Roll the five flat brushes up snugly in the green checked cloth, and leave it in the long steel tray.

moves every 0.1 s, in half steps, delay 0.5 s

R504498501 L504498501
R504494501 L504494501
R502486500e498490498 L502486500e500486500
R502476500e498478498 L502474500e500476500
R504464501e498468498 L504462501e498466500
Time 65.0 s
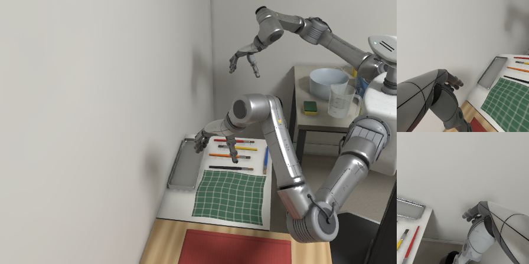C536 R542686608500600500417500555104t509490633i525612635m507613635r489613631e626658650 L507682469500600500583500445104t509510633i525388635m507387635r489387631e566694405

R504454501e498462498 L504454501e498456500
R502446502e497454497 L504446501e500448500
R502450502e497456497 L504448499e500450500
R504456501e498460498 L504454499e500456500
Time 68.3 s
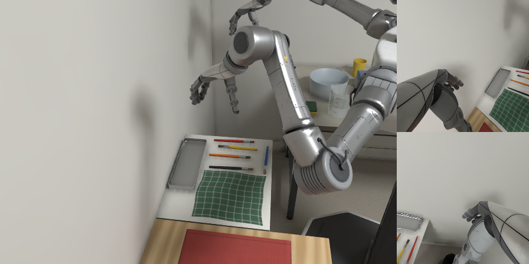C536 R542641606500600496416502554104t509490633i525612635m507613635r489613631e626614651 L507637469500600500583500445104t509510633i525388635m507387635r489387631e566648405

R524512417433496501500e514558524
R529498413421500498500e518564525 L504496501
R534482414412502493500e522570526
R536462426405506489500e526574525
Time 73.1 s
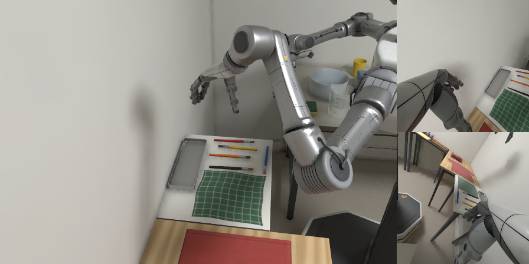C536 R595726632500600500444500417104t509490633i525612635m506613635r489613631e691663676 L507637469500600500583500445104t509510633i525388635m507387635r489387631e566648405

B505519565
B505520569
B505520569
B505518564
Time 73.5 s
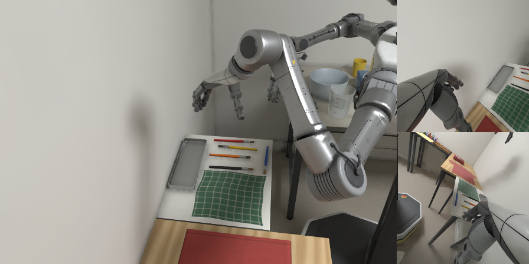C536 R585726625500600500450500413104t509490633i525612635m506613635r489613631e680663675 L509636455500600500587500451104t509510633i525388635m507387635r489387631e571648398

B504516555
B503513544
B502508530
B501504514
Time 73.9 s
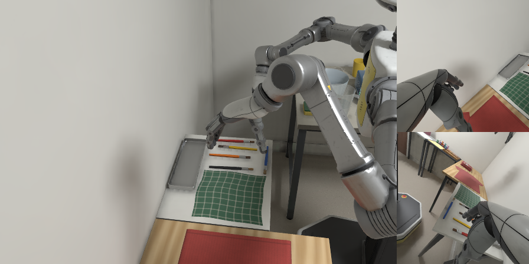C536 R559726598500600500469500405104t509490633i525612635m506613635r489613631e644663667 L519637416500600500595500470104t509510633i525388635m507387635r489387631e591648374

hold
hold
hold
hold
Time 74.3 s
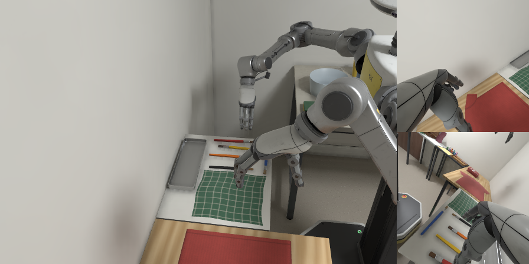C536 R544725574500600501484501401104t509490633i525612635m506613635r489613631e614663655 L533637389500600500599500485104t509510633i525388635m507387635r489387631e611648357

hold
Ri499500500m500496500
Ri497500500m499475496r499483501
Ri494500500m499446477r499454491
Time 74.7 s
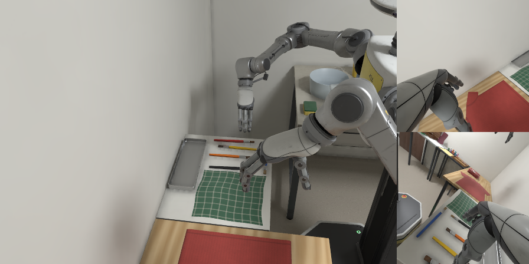C536 R543726573500600500485500401104t509490633i525612635m506613635r489613631e610663653 L534637387500600500599500486104t509510633i525388635m507387635r489387631e615648355

Ri493500500m500445459r500435460
Rm501467455r501453443
Rm501488473r502481455
Rr501498480
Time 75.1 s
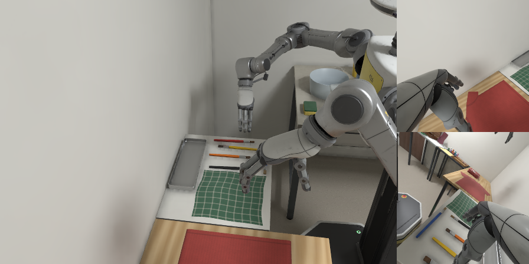C536 R543726572500600500485500401104t509490633i524612635m506609635r489612631e610663653 L534637387500600500599500486104t509510633i525388635m507387635r489387631e615648355

Rm500499494r500500494
R500500502t500503501i499499501r500500498
R489520505t501506501i500495501
R471546509t502509501i500492501
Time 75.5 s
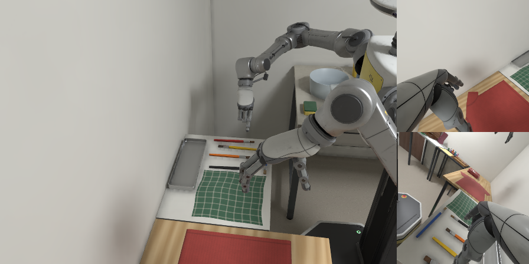C536 R543726572500600500485500401074t509490633i517611635m506549589r488543583e610663653 L534637387500600500599500486104t509510633i525388635m507387635r489387631e615648355

R456566512t502510500i500491500
R450578514t502509500i500490500
R454574513t502509498i500490497
R463560510t502509495i500490494
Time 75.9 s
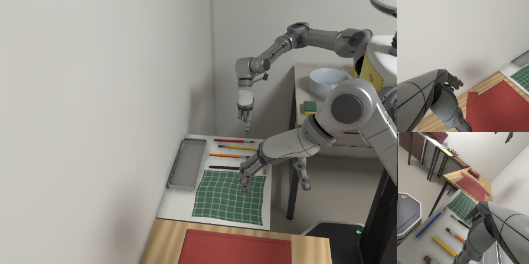C536 R542726573500600500485500401071t509491633i516609635m506547581r489543572e610664653 L534637387500600500599500486104t509510633i525388635m507387635r489387631e615648355

R479534507t503510492i500490491
R495512503t503509490i500491491
Rt502509493i500491494
R502498502t502509496i501491497
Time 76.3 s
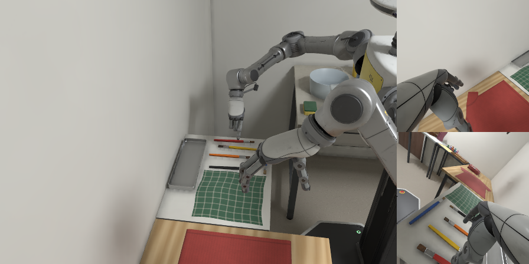C536 R532742575501600500485500401052t511504634i516597636m506547580r489543572e605672648 L534637387500600500599500486104t509510633i525388635m507387635r489387631e615648355

Rt502507499
Rt501505500i501495500
Rt500504500i500496500
R500498500t501504500
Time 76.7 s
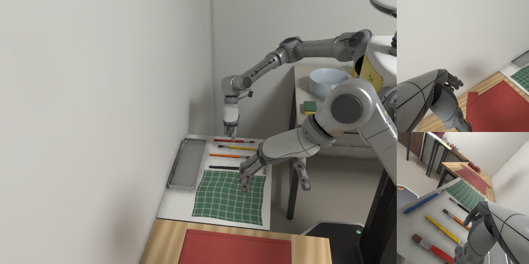C536 R528748576501600500485500401031t514518624i517582625m506547580r489543572e602677644 L534637387500600500599500486104t509510633i525388635m507387635r489387631e615648355

Rt500500499i501494499r500500499
Rt500500501i500500501
Rt500502500i500499500
Rt501510498i501493497m500500498r500501498
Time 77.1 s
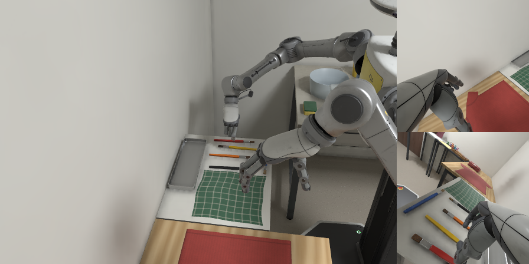C536 R528748576500600500485500401019t516526622i518574623m506547580r489543572e602677644 L534637387500600500599500486104t509510633i525388635m507387635r489387631e615648355

R504504509t501502500i500501500m501500500r500500501
R506518525498500500500m500500501r500500501
R507532539i499504502
R508542545
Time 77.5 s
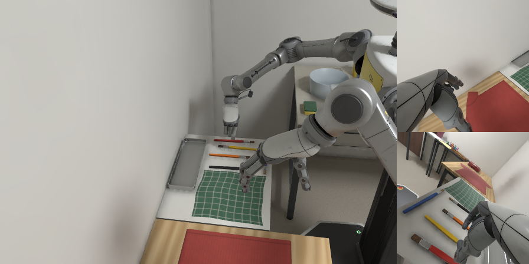C536 R528748576500600500485500401016t516527622i518571624m506547580r489543571e602677644 L534637387500600500599500486104t509510633i525388635m507387635r489387631e615648355

R507544539
R503540522
R502530508
R503514503
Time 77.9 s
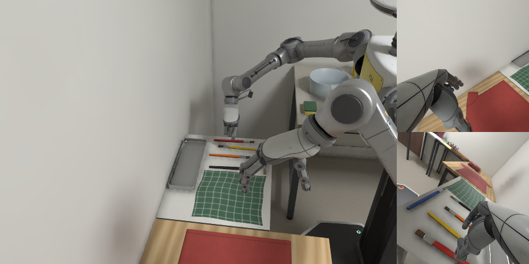C536 R528751579500600500485500401012t516531622i518572624m507547580r489543571e603678644 L534637387500600500599500486104t509510633i525388635m507387635r489387631e615648355

hold
hold
hold
R502500500
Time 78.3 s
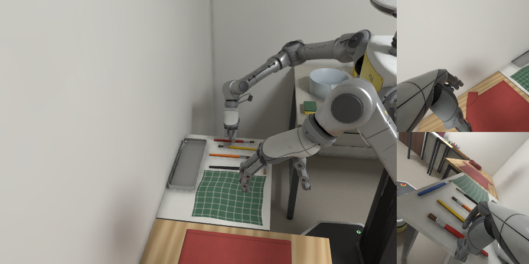C536 R529760586500600499485499401013t516530622i518572624m507547580r489543571e606682644 L534637387500600500599500486104t509510633i525388635m507387635r489387631e615648355

R502504500
R502506500
R502506502
R502506502e495500497
R502508500e493500495
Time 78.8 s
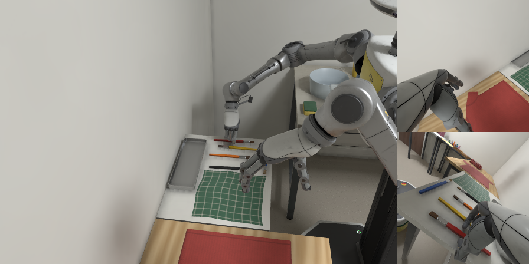C536 R529761586500600500485500401013t516530622i518572624m507547580r489543571e606683644 L534637387500600500599500486104t509510633i525388635m507387635r489387631e615648355

R502510500
R502498502
hold
Ri500501500
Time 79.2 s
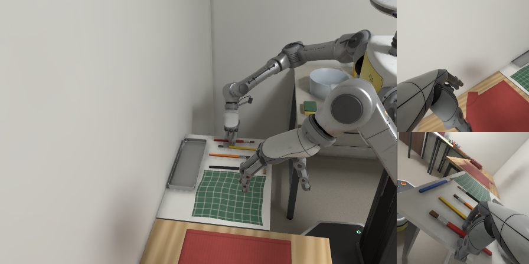C536 R529763586500600500485500401013t516530622i518572624m507547580r489543571e606683643 L534637387500600500599500486104t509510633i525388635m507387635r489387631e615648355

hold
hold
hold
Rt501502500i500499501
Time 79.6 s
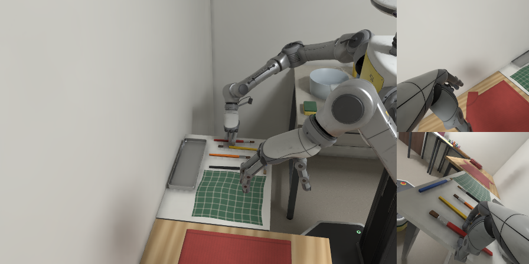C536 R529763586500600500485500401013t516530622i518571623m507547580r489543571e605683643 L534637387500600500599500486104t509510633i525388635m507387635r489387631e615648355

Rt501505500i500496500
Rt501505500i500495500
Rt501505500i501495500
Rt501505500i501495500
Rt501505500i501495500
Rt501505500i500495500
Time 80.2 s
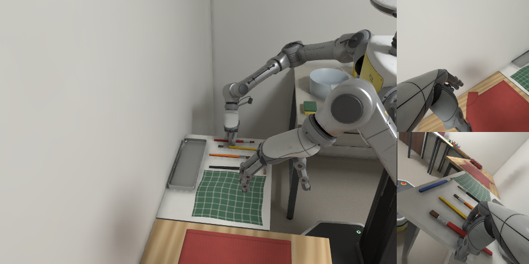C536 R529763586500600500485500401013t516530622i518572623m507547580r489543571e605683643 L534637387500600500599500486104t509510633i525388635m507387635r489387631e615648355

Rt500501500i499499500
Rt500503498i500497498m500500498r500500499
Rt501505498i501496498m500500496r500500497
R500494500i501495498
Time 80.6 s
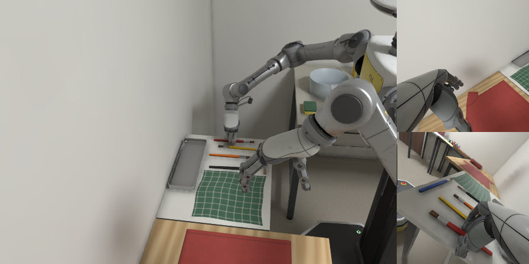C536 R529763586500600500485500401004t517537622i519566624m507547580r489543571e605683643 L534637387500600500599500486104t509510633i525388635m507387635r489387631e615648355

R502472500t500505499m500500497r500500497
R500452492500506502500m500500497r500500497
R494444464500522500500t500505498m500500497r500500497
R488450431500540500500t500505498m500500497r500500497
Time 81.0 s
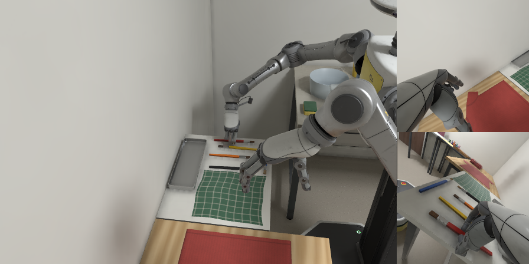C536 R529763586500600500485500401001t518539623i519564624m507547580r489543571e605683643 L534637387500600500599500486104t509510633i525388635m507387635r489387631e615648355

R482474404500554500500t500505498m500500497r500501497
R478494386500562500500
R476502378498566502500t500505499m500501498r500501498e486600431
R476502376499568504500e489622408
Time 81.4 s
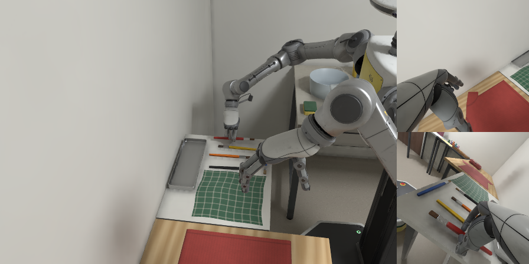C536 R529757585499600500483500401000t518539622i519564623m507547575r489544567e606680645 L534637387500600500599500486104t509510633i525388635m507387635r489387631e615648355

R478502378499568504500
R476502378501568504500
R476504378500568502500
R476504378500570502500
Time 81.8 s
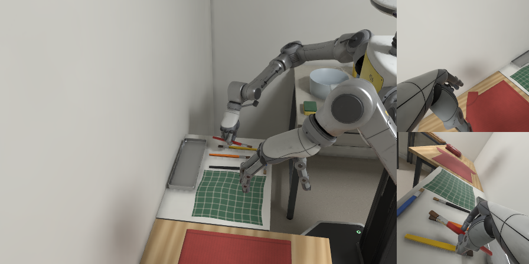C536 R525751565501600501448501415000t518539622i519564623m507547571r489544563e603685641 L534637387500600500599500486104t509510633i525388635m507387635r489387631e615648355

R477502380503568503500
R479502384503564503500e467524331
R483502399502556502500e472504351
R488502423502544502500e479494382
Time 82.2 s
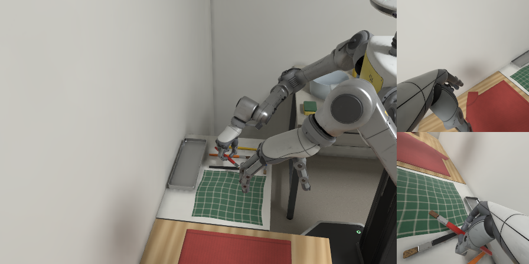C536 R519752539501600500413500451000t518539623i519564624m507548570r489545562e599709617 L534637387500600500599500486104t509510633i525388635m507387635r489387631e615648355

R495500460502524502500e489494433
R502500489
hold
hold
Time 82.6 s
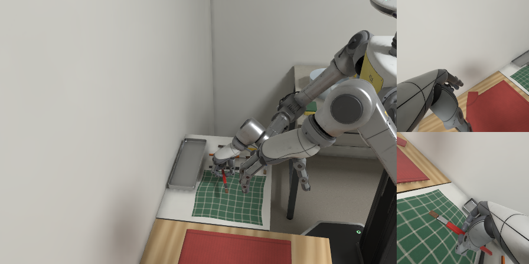C536 R513752512500600499400500500000t518539623i519564624m507548570r489545562e592720582 L534637387500600500599500486104t509510633i525388635m507387635r489387631e615648355

Rt500505498m500500499r500501500
Rt500505498
Rt500505498
Rt500504498
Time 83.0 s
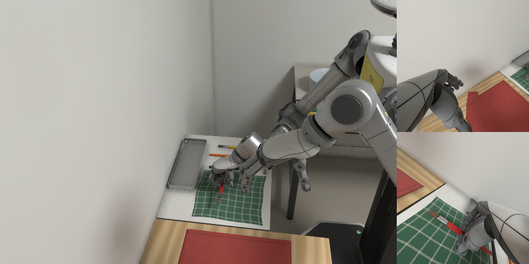C536 R511753502500600500402500521000t518539623i519564624m507548570r489545562e590719566 L534637387500600500599500486104t509510633i525388635m507387635r489387631e614648355

Rt500504498
Rt500504499
Rt500505499
Rt500505499
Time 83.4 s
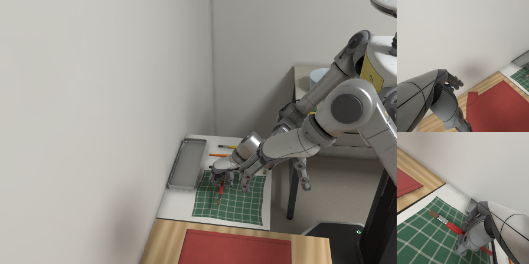C536 R511753502500600500402500521000t518540622i519564624m507548569r489546562e590719566 L534637387500600500599500486104t509510633i525388635m507387635r489387631e615648355

R502512502t500505498
R502530502t500505498
R502540500t500505498
R502538500t500504499
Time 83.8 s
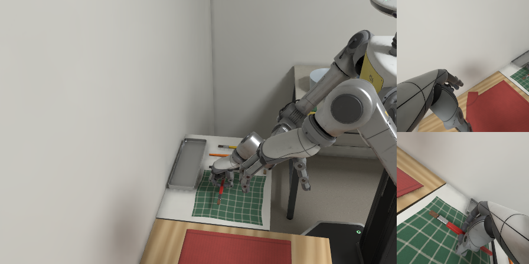C536 R511753502500600500402500521000t518539622i519564624m507548569r489546562e590719566 L534637387500600500599500486104t509510633i525388635m507387635r489387631e615648355

R502526500t499504499
Rt499504499
Rt499505498
Rt499505498
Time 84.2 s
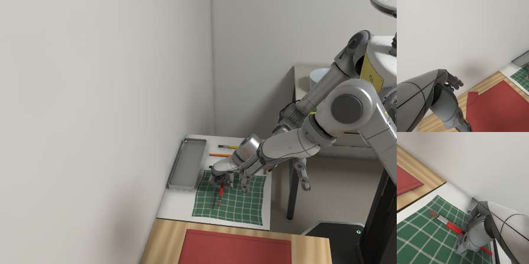C536 R511756502500600500402500521000t518540622i519564624m507548569r489546562e590720566 L534637387500600500599500486104t509510633i525388635m507387635r489387631e615648355

R502498502t499505498
Rt499504499
Rt499503499i500496499
R502496502t500501500i500499500
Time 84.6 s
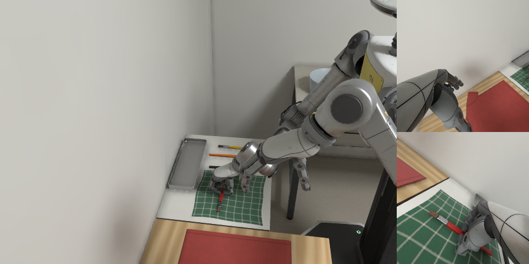C536 R511763501500600500402500521000t518539622i519564624m507548569r489546562e592721565 L534637387500600500599500486104t509510633i525388635m507387635r489387631e615648355

Rt500499500i500501500
R502496502
R502494502i500501499
Rt500499500
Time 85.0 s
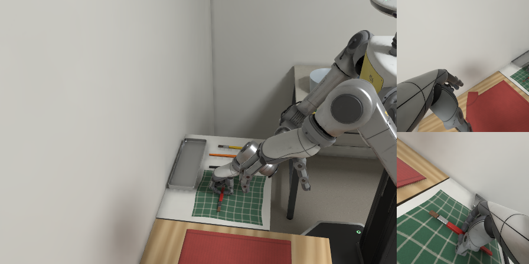C536 R511762501500600500402500521000t518539622i519564624m507548569r489546562e592721565 L534637387500600500599500486104t509510633i525388635m507387635r489387631e615648355

R500490502t500496500i500503500
R502472502i500504500
R508452508t500496499i500502500m500499504r500499504e487490507
R523438528t500498500m500500506r500499506e494496526
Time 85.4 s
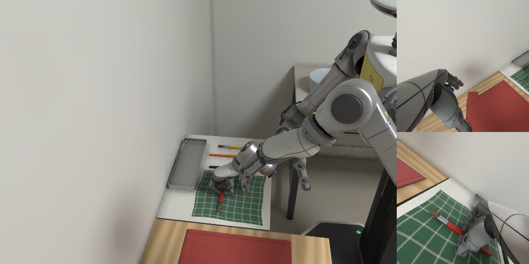C536 R511762501500600500402500521002t518538623i519565624m507548569r489546562e592721565 L534637387500600500599500486104t509510633i525388635m507387635r489387631e615648355

R540438550m500500507r500499506e510506543
R558464573t500499500m500500506r500499505e532520560
R569488587m500499505e550526573
R574500592m500500502e559526577
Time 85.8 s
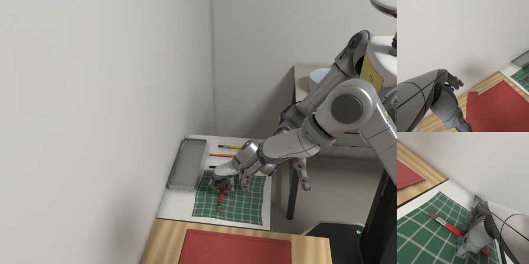C536 R511759501500600500402500521007t517535622i518568624m507548569r489546562e592721565 L534637387500600500599500486104t509510633i525388635m507387635r489387631e615648355

R575502594502502498500m500500501r500500501e563522578
R575502594m500500501e567516579
R574502592e571510578
R574502592e575504577
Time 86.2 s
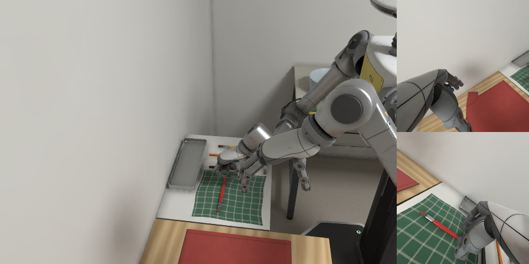C536 R519748511499600500402499520009t517533622i519568623m507547577r489544569e595723575 L534637387500600500599500486104t509510633i525388635m507387635r489387631e615648355

R572500588500502498500e575498575
R561500576e566494565
R546502559e552492548
R526502533e526494525
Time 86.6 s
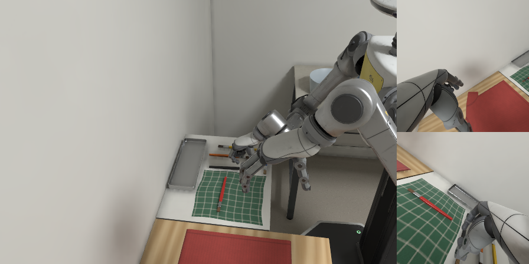C536 R535748531499600500402499521009t517532622i519569623m507547580r489544571e610728593 L534637387500600500599500486104t509510633i525388635m507387635r489387631e615648355

hold
R502500502
hold
hold
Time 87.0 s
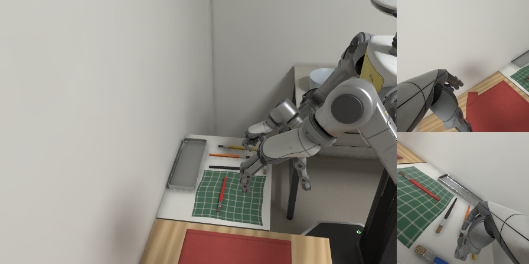C536 R549748549499600499402500522009t517532622i519569623m507547580r489544571e626728609 L534637387500600500599500486104t509510633i525388635m507387635r489387631e615648355

hold
R503498503
hold
hold
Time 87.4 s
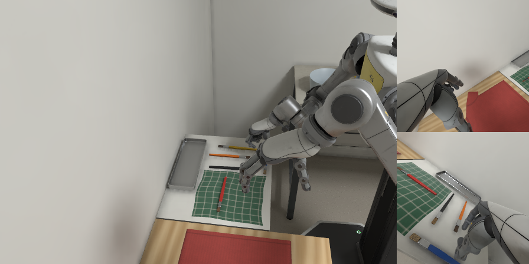C536 R552748553500600499402500522009t517532622i519569623m507547580r489544571e630727613 L534637387500600500599500486104t509510633i525388635m507387635r489387631e615648355

R504504501t500499500i499501500
R521518495t499497500i499503500
R539534491
R545546490502500502500
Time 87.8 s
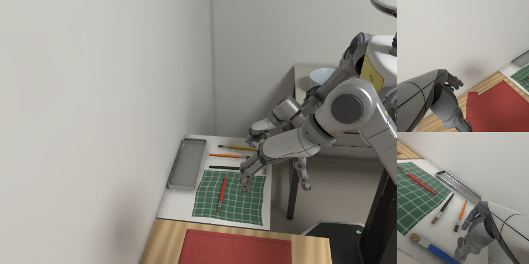C536 R553748553500600500402500522009t517532622i519569623m507547580r489544571e630727613 L534637387500600500599500486104t509510633i525388635m507387635r489387631e615648355

R540554489
R525548492e529504502
R510536500
R502518502
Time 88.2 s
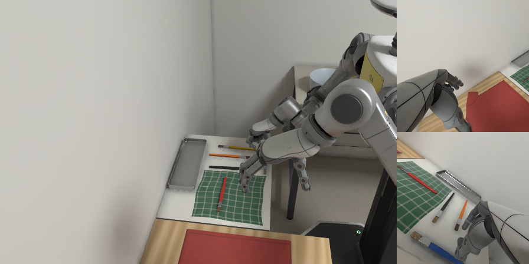C536 R554750553500600500402500522011t517531622i518570623m507547580r489544571e632728613 L534637387500600500599500486104t509510633i525388635m507387635r489387631e615648355

R502506502
Ri500501501
hold
Rt500501500i500500501
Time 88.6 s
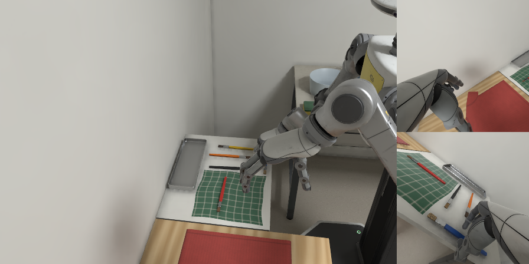C536 R562761550500600501402500522013t516530622i518571623m507547580r489544571e641730612 L534637387500600500599500486104t509510633i525388635m507387635r489387631e615648355

Rt500504501i500496501
hold
Rt501505500i501496500
Rt501505500i501495500
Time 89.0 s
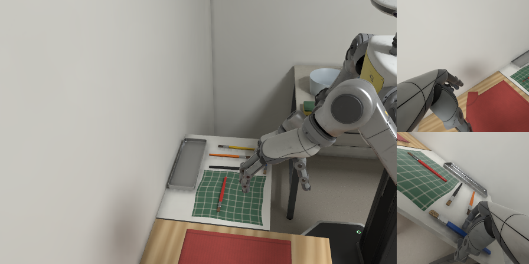C536 R562763550499600501402499522013t516530622i518571623m507547580r489544571e642730612 L534637387500600500599500486104t509510633i525388635m507387635r489387631e615648355

Rt501505500
Rt501505500i500496501
Rt501505500i500496501
Rt500501500i499500500
Rt500503498i500497498m500500498r500500498
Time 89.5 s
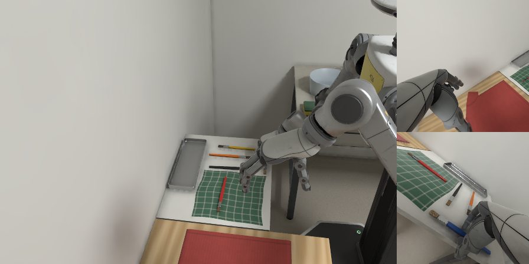C536 R562763550499600501402499522008t517534622i518568623m507547580r489544571e642730612 L534637387500600500599500486104t509510633i525388635m507387635r489387631e615648355

R502500502t500504498m500500496r500500497
R502480502t500505499i501495499r500500497
R498456498t500504499m500500497r500500497
R481442478500500502500t500504499m500500497r500500497
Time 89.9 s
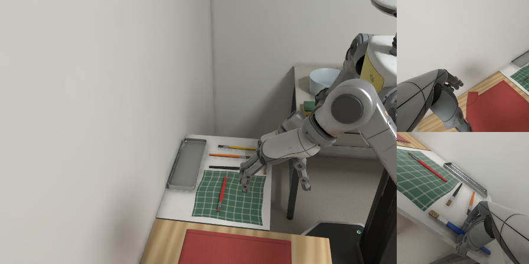C536 R562763550499600501402499522001t518539623i519564624m507547580r489544571e642730612 L534637387500600500599500486104t509510633i525388635m507387635r489387631e615648355

R459444454501498506500e426508455
R440466434502498508500t500504499m500500497r500500497e414508440
R426488420502500508500e416506427
R423498415502500510500t500504498m500500497r500501497e421500424
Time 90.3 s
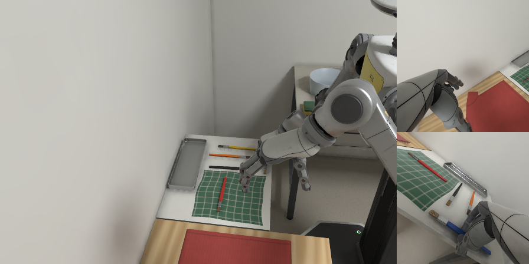C536 R562761550500600501402500522000t518539622i519564623m507547577r489544568e641730612 L534637387500600500599500486104t509510633i525388635m507387635r489387631e615648355

R423500415501498512500e427496424
R423498417501498512500e432492425
R423498417501500512500t500504499m500501499r500501499e434486425
R423500415501500512500e437480424
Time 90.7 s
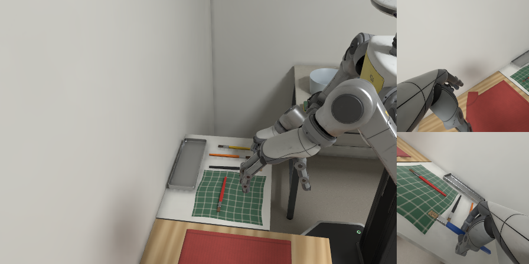C536 R553751541496600501402496521000t518539622i519563624m507547573r489544565e628731603 L534637387500600500599500486104t509510633i525388635m507387635r489387631e615648355

R426500419500498510500e442476427
R437498430500498510500e453476437
R451498446498498509500e464480451
R473498471
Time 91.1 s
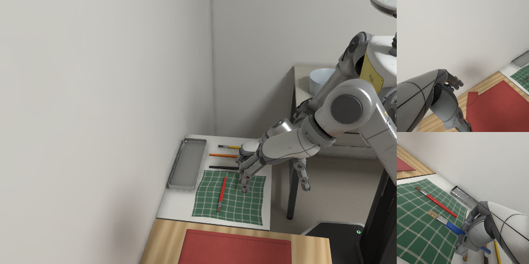C536 R535751522489599503403489521000t518539622i519563624m507547571r489545562e611731587 L534637387500600500599500486104t509510633i525388635m507387635r489387631e614648355

hold
R501498504498500502500
hold
R502502502
